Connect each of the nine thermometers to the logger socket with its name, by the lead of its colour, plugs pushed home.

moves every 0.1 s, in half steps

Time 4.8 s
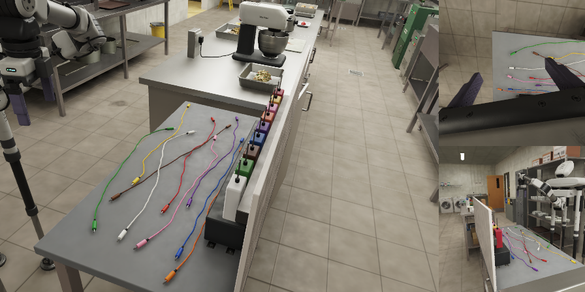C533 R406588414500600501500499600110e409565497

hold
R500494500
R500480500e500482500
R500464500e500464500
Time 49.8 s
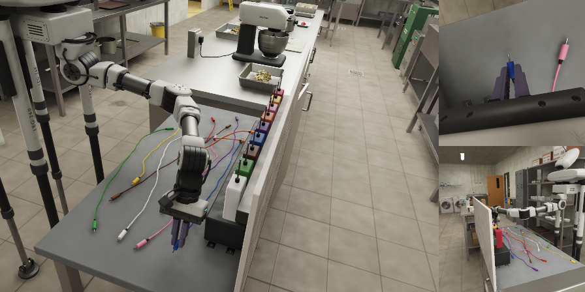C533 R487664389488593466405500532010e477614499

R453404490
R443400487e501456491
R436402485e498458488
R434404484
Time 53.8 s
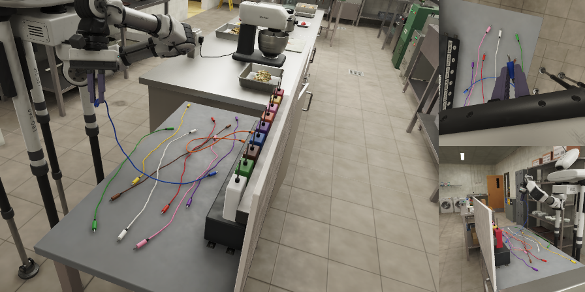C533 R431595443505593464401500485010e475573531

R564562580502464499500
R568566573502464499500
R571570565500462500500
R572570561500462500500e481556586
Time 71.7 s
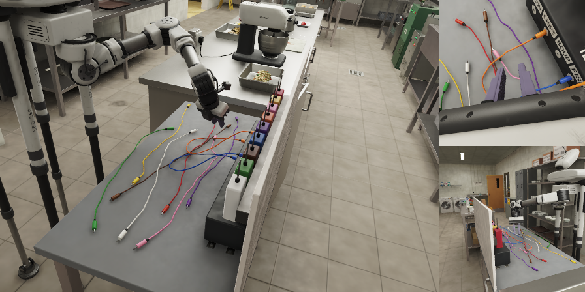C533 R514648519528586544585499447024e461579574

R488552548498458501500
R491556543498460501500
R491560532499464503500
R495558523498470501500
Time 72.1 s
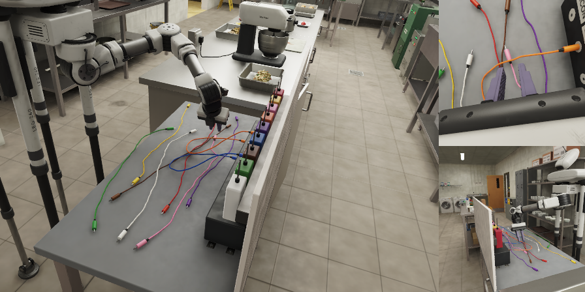C533 R512659528514586548596500473024e461586576

R495546512500482500500
R497532505500492500500
R500516500
hold
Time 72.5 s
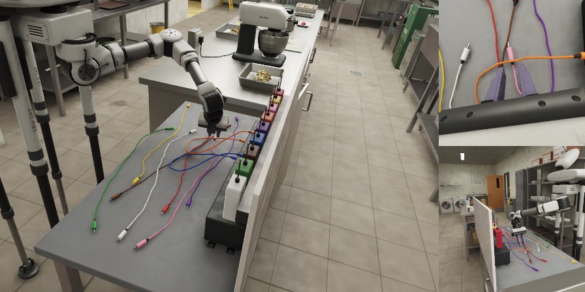C533 R512666529509587549598500481024e462590576

hold
hold
R504500520500500500495
R508504539
R511512553500498500500
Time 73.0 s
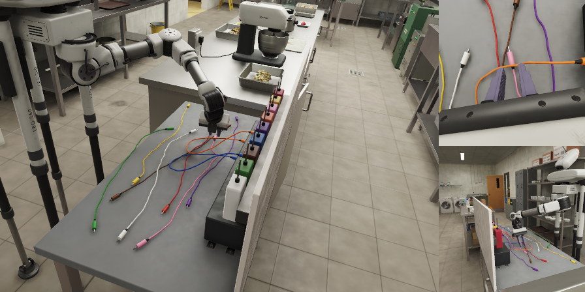C533 R513666533509587549598500481024e461590578

R510520549
R507526534
R503528516
R501526502
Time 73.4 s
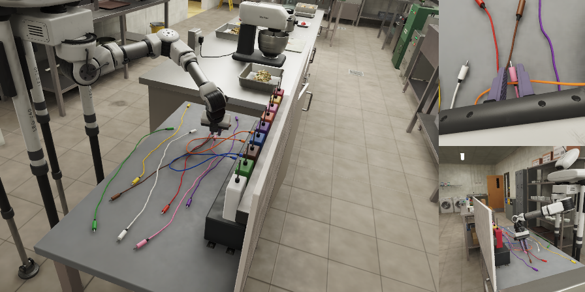C533 R514670540509587549598500482019e458592581

R499520496
R499514490
R499510490
R499506492
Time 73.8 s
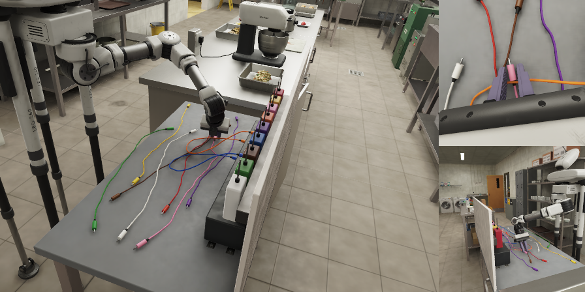C533 R514674539509587549598500482019e459594580

hold
hold
R499500498500500500482
hold
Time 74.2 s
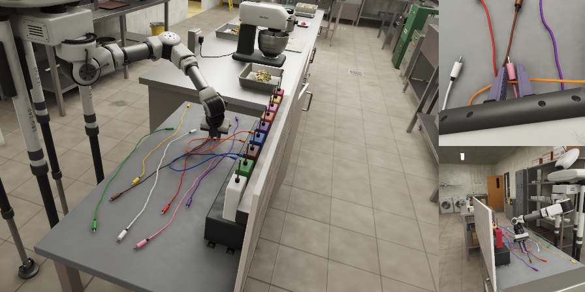C533 R514675538509587549598500482019e460594580

hold
hold
hold
hold
R500490500500502500500
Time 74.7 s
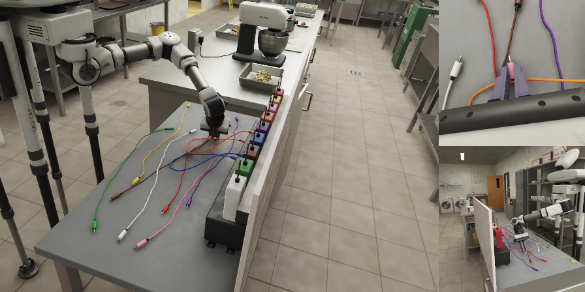C533 R514675538509587549598500482010e460594580

R500480500500506500500
R501472502500514500500
R503470501500524500500
R504470501500534500500
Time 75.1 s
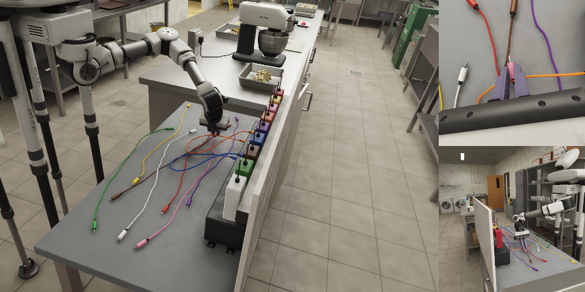C533 R514669538515587548595500470010e458590581

R506470500500540500500
R509470501500542500500
R511470503500540500500
R514472504500540500500
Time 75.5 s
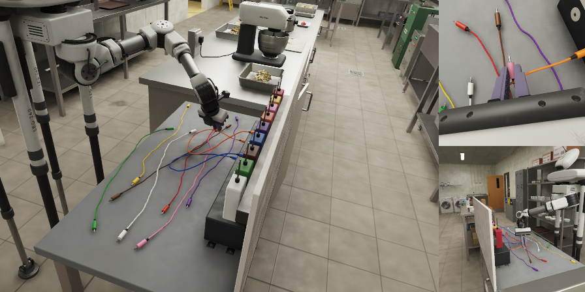C533 R516663538528586542583500444010e453584585

R518476505500542500500
R523482507500542500500
R527488506500542500500
R530496507498542501500
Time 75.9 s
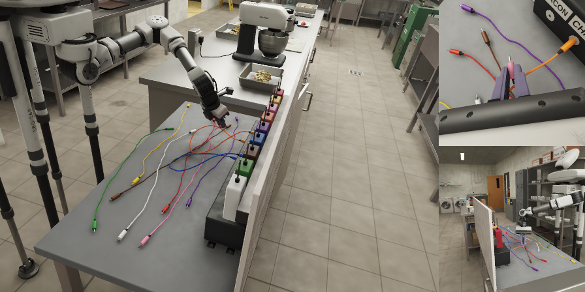C533 R521660539539587532563500422010e447581590

R530500507500542500500
R530504509500540500500
R529508505500542500500
R530510507500542500500
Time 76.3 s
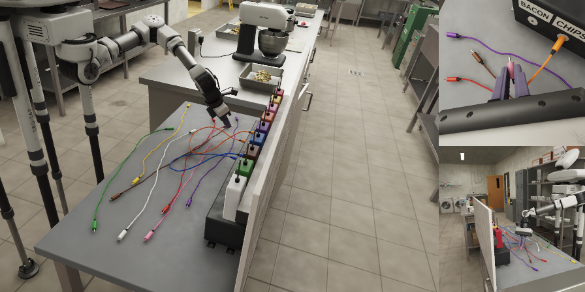C533 R527661540546587519538500408010e442582593

R527512506500542500500
R527512506500540500500
R527512504498542501500
R528512503500542500500
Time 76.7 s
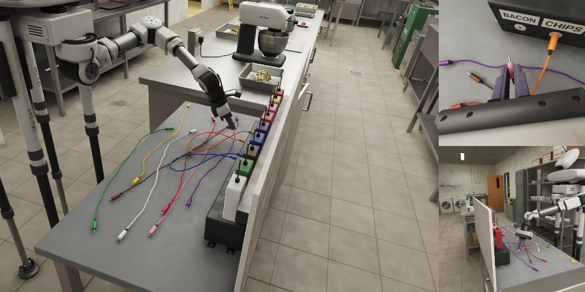C533 R533663541550587505510500401010e439584596

R527512504500542500500
R527512500501542502500
R529510499501542502500
R527508493500538500500
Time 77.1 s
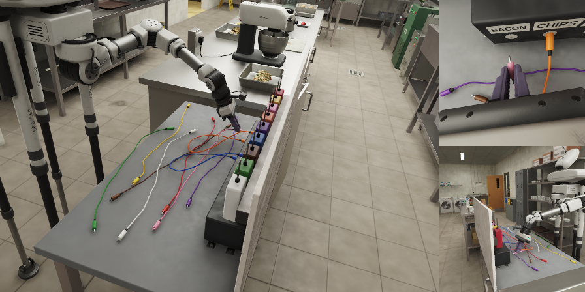C533 R538665542549587491482500402010e439587597

R523506495500532500500
R521504493500524500500
R519504494500514500500
hold
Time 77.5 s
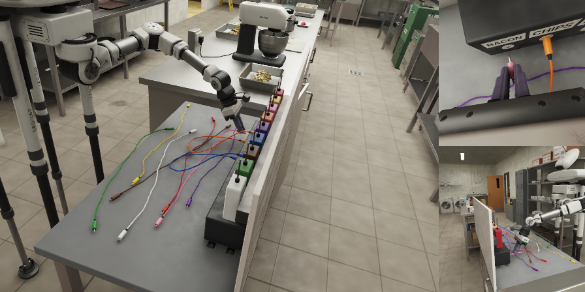C533 R542666540547587484468500405010e440590597

R503502497500502500500
hold
R500500500
hold
R504500499
